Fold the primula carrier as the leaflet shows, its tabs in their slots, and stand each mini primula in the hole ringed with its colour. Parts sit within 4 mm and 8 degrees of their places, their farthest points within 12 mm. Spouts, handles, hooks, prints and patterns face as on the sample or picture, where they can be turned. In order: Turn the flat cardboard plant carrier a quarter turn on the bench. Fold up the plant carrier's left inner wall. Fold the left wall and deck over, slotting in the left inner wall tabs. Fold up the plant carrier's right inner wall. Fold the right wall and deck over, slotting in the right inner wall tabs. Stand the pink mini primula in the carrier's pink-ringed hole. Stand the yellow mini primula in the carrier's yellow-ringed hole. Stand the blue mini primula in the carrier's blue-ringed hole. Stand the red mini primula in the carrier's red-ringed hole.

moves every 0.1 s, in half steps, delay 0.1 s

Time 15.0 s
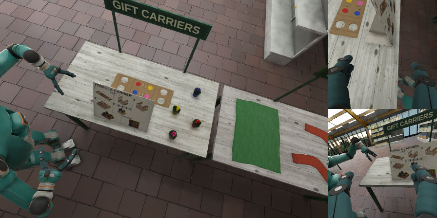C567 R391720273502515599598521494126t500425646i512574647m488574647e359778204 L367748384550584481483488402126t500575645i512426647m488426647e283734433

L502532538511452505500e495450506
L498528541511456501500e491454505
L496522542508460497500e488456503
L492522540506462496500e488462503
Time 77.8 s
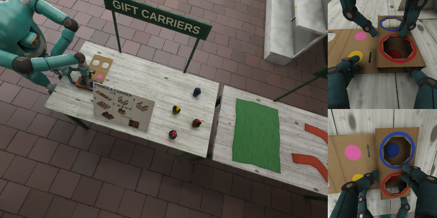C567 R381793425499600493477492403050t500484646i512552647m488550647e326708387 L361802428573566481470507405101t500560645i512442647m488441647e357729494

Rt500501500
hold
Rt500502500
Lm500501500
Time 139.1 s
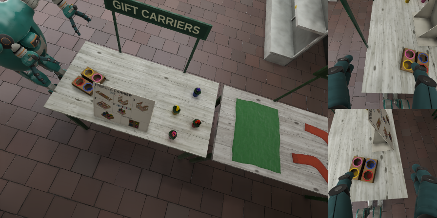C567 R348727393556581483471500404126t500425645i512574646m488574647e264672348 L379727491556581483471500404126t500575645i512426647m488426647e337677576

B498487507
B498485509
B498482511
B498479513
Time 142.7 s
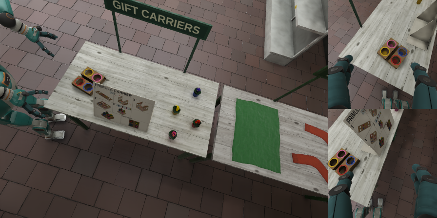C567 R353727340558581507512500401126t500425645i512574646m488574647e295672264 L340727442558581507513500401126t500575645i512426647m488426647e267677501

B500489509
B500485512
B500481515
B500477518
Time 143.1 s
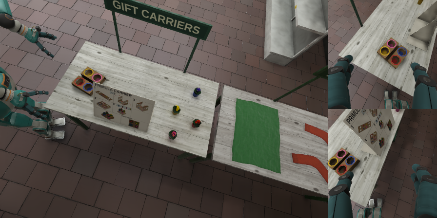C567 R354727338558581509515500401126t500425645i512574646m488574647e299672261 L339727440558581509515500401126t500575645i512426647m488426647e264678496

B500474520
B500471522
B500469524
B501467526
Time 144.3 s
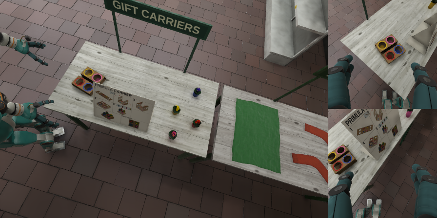C567 R370727326554581522538500407126t500425645i512574646m488574647e333672238 L331727421554581522538500407126t500575645i512426647m488426647e245678460

B500468525
B500470523
B501473521
B501476519
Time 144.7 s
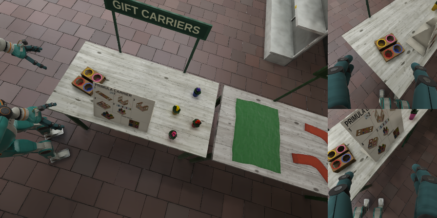C567 R376727322552581527546500411126t500425645i512574646m488574647e348672231 L329727413552581527546500411126t500575645i512426647m488426647e240678444

B500479517
B500483514
B500487511
B500490508
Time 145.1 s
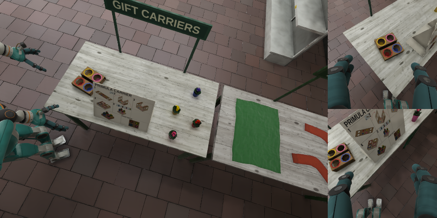C567 R379727321551581529550500413126t500425645i512574646m488574647e354672229 L329727410551581529550500413126t500575645i512426647m488426647e239678438

B500494504
hold
hold
B500498501
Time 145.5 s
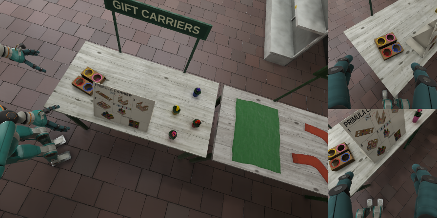C567 R381727320550581530551500414126t500425645i512574646m488574647e357672228 L329727408550581530551500414126t500575645i512426647m488426647e238677435

B501495503
B501494503
B502493503
B502491504
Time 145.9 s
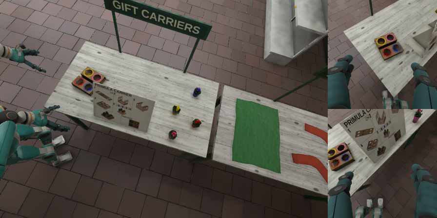C567 R382727319550581530551500414126t500425645i512574646m488574647e359672227 L329727407550581530551500414126t500575645i512426647m488426647e239677433

B502489505
B503488506
B503487506
B503486507
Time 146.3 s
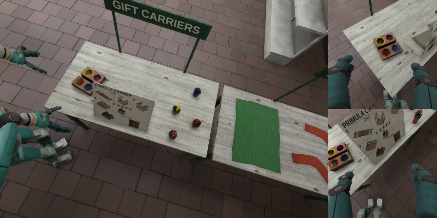C567 R385727318550581531553500415126t500425645i512574646m488574647e364672225 L331727405549581531553500415126t500575645i512426647m488426647e240677429

B504484507
B504482508
B504481509
B505480510
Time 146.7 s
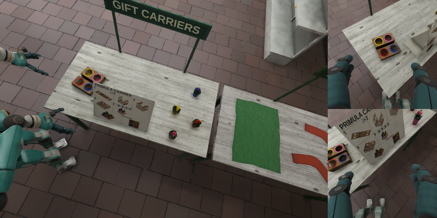C567 R390727316549581532555500416126t500425645i512574646m488574647e372672222 L334727402549581532555500416126t500575645i512426647m488426647e242678423

B505479510
B505477511
B506476511
B506475512
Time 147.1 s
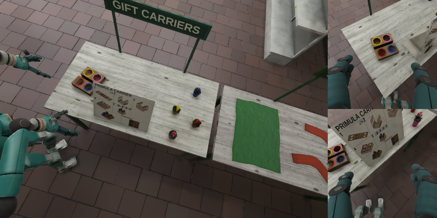C567 R396727313548581534557500418126t500425645i512574646m488574647e382672219 L337727397548581534558500418126t500575645i512426647m488426647e246678415

B506473512
B507472513
B507471514
B507470514
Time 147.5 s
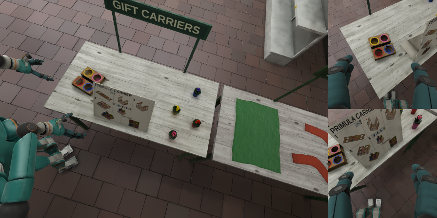C567 R405727310547581535561500420126t500425645i512574646m488574647e394672215 L343727391546581535561500421126t500575645i512426647m488426647e250677405

B507469514
B508469515
B508468516
B508466516
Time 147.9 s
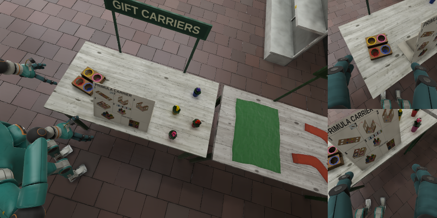C567 R414727306545581538564500423126t500425645i512574646m488574647e408672211 L349727385545581538564500423126t500575645i512426647m488426647e256677395

B508466516
B508465516
B509464517
B509464517
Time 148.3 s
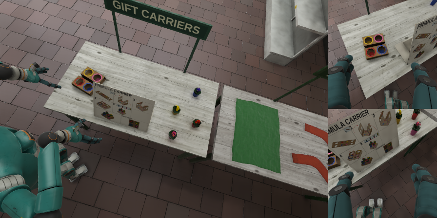C567 R424727303543581539567500426126t500425645i512574646m488574647e420672208 L355727379543581539568500426126t500575645i512426647m488426647e261678386

B509463517
B509462518
B509462518
B509462518
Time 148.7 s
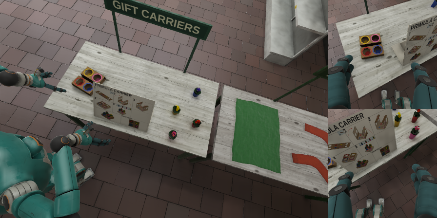C567 R437727300541581542572500431126t500425645i512574646m488574647e441672205 L364727371540581542572500431126t500575645i512426647m488426647e270678371

B510461519
B510460519
B509460518
B509460519
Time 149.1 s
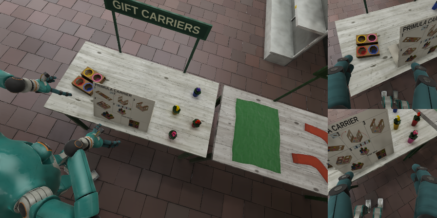C567 R450727298538581544576500435126t500425645i512574646m488574647e460672203 L373727365538581544576500435126t500575645i512426647m488426647e280678359

B510460519
B510460519
B510460519
B510460519
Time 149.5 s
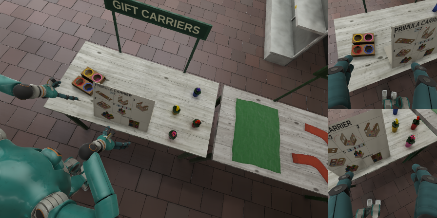C567 R463727296536581546580500439126t500425645i512574646m488574647e478672202 L382727359535581546580500439126t500575645i512426647m488426647e289678347

B510460519
B509460519
B509460518
B509461518
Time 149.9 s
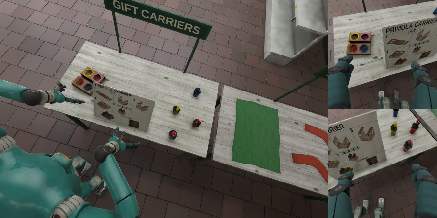C567 R476727296533581548583500444126t500425645i512574646m488574647e497672202 L391727353532581548583500444126t500575645i512426647m488426647e300678336

B510461518
B510461519
B509462518
B509462518
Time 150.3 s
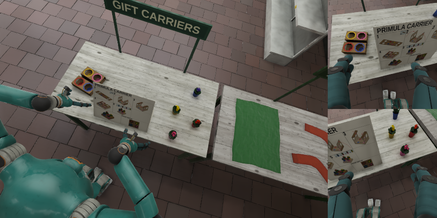C567 R488727295530581550586500448126t500425645i512574646m488574647e511672203 L400727348530581550586500448126t500575645i512426647m488426647e308677329

B509462518
B509463517
B509464517
B508465517
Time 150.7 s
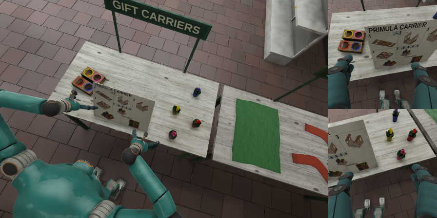C567 R502727296527581552589500454126t500425645i512574646m488574647e532672206 L411727344527581552589500454126t500575645i512426647m488426647e321678317

B508466516
B508466516
B508467516
B508468515
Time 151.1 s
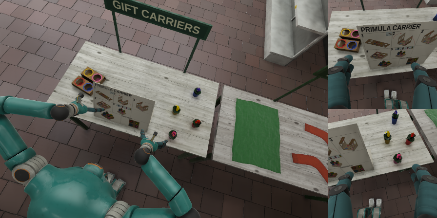C567 R513727297525581553591500458126t500425645i512574646m488574647e548672209 L420727340524581553591500458126t500575645i512426647m488426647e332678309

B508469514
B507470514
B507471514
B507472513
